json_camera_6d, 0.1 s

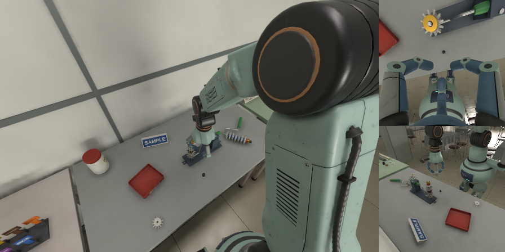R 54 105 682, 0 69 73, 98 13 -12, 36, tips 0 -26 133, 23 13 133, -23 13 133. Base. Camera 755, 0 -69 -73
{"arm": {"position": [0.054, 0.105, 0.682], "rotation": [0.180, -0.713, 0.677, 0.984, 0.132, -0.123], "gripper": 0.036, "thumb": [0.000, -0.026, 0.133], "index": [0.023, 0.013, 0.133], "middle": [-0.023, 0.013, 0.133]}, "base": [0.000, 0.000, 0.000]}

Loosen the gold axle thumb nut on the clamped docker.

{"arm": {"position": [0.026, 0.064, 0.698], "rotation": [0.521, -0.614, 0.593, 0.854, 0.376, -0.360], "gripper": 0.036, "thumb": [0.000, -0.026, 0.133], "index": [0.023, 0.013, 0.133], "middle": [-0.023, 0.013, 0.133]}, "base": [0.000, 0.000, 0.000]}
